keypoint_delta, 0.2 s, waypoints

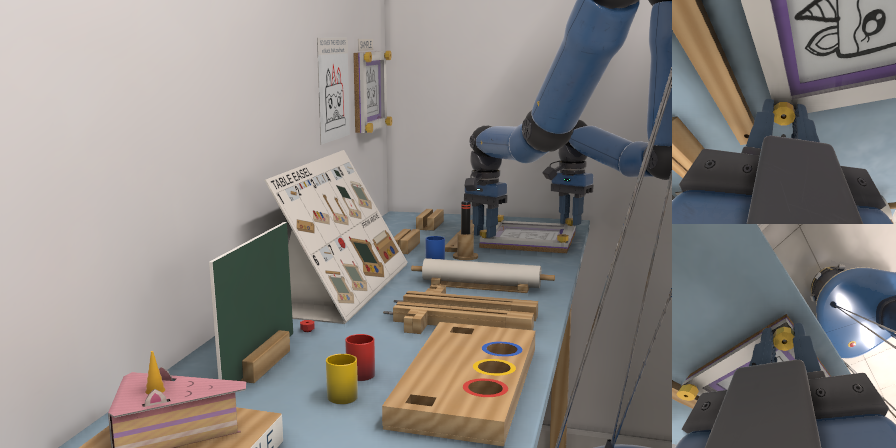R 597 463 2044, 0 100 0, 71 0 -70, 25. L 355 462 1937, 0 100 0, 71 0 -70, 26. Base. Camera 505, -1 22 98, 100 3 0

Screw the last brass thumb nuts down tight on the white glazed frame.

R500500500522501487478501514 L501500499477500514523500486 B500500500
